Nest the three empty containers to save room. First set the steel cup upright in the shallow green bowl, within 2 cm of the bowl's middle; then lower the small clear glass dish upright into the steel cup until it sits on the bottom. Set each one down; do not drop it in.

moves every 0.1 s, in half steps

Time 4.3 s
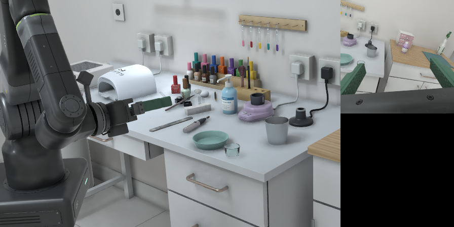C519 R482595549581507558557463426110e420503546

R500500502
R507502511500500502500
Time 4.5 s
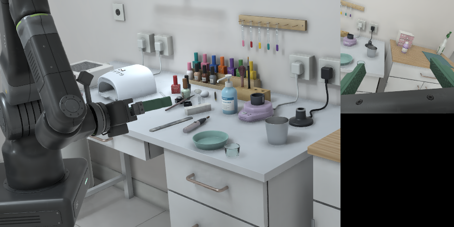C519 R483595549581507558557463426110e420503546

R518508525499500506500
R532514545497498512500
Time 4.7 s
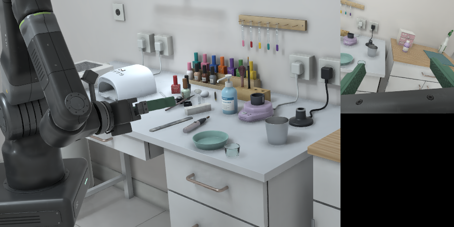C519 R485596552581510558558465426110e421502547

R546522564495498516500
R557526575494498521500
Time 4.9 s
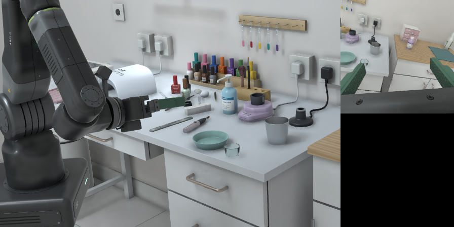C519 R489598557580514559560467427110e423501551

R561528581494500523500
R561528583494500523500
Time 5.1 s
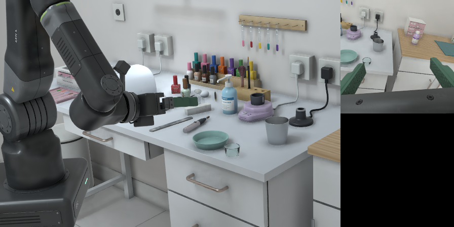C519 R497601568577524559563471428110e425500557

R561530583494498523500
R561530583494498523500
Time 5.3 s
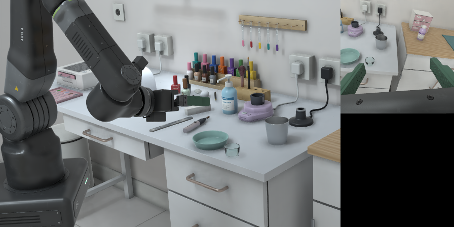C519 R504605577575531559566475429110e427500562

R563530583494500523500
R561528583494500523500
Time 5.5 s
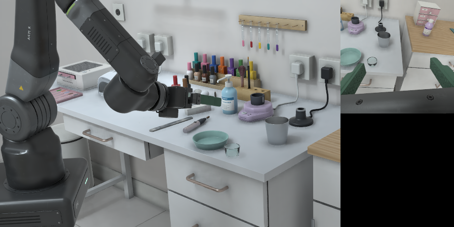C519 R511608585572539558568479430110e430500566

R561528583494500523500
R561528583494500523500
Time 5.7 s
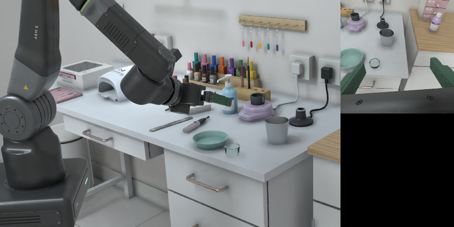C519 R516610592569544557569482430110e433500571

R561528581494500523500
R561530581494500521500
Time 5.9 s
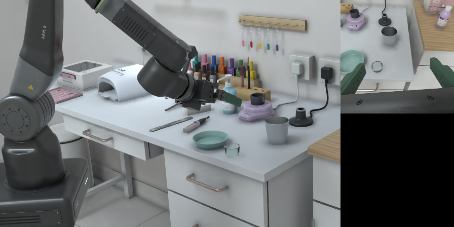C519 R524614603564552556571487431110e437502575

R561532581494500521500
R559534579494500521500
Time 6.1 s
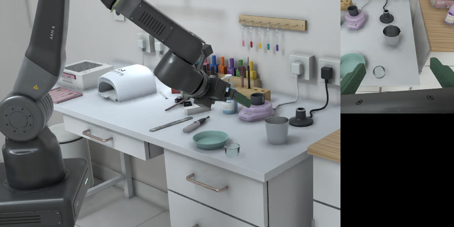C519 R529617609561557555572490431110e443504580

R559536577494502519500
R559540575495502516500
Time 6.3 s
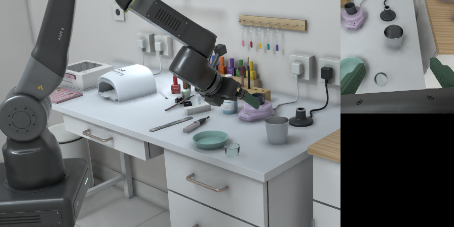C519 R537622620556564553572495431110e449506585

R558544573495500514500
R556550571497500512500
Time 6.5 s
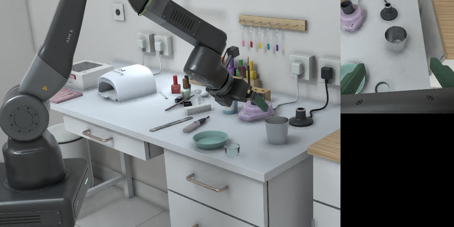C519 R544627628552567552573497431110e455510591

R556554569497502510500
R554556564497502508500
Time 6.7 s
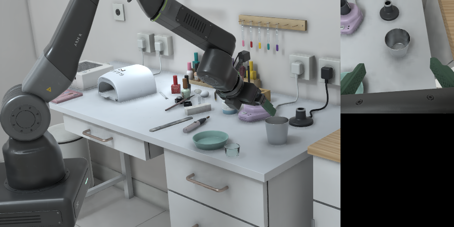C519 R550633635550570551572499431110e462516596

R549556556
R538548541500500502500
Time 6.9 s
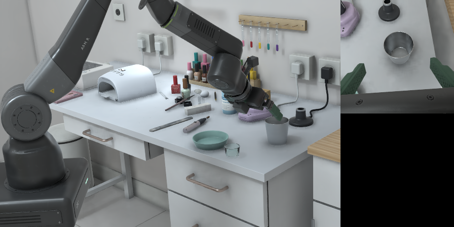C519 R554638640549571551572500431110e468521601

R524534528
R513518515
